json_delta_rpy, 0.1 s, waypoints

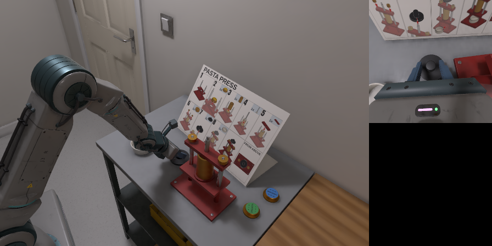R 616 127 898, 65 8 -75, 13 -99 1, 44. Camera 240 -465 1641, 43 63 -65, 84 -55 2

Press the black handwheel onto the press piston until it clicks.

{"arm": {"position": {"x": 2.9, "y": 0.4, "z": -11.4}, "rotation": {"roll": 0.1, "pitch": 0.0, "yaw": 0.1}, "grip": 0.41}}
